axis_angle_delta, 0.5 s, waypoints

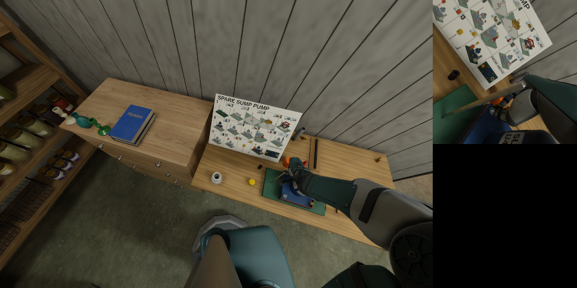R 330 407 953, 19 -4 -98, 35 94 3, 2, tips 15 34 124, 16 58 126, 7 45 63. Base. Head 83 62. Camera -52 237 1635, 6 47 -88, 99 -12 0

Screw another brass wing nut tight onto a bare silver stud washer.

position: 0.0 0.0 -1.0; rotation: 0.07 -0.92 -0.38 0.1; gripper: 0.0; thumb: 0.2 1.6 -0.5; index: 0.2 -1.5 -0.5
base: 0.0 0.0 0.0
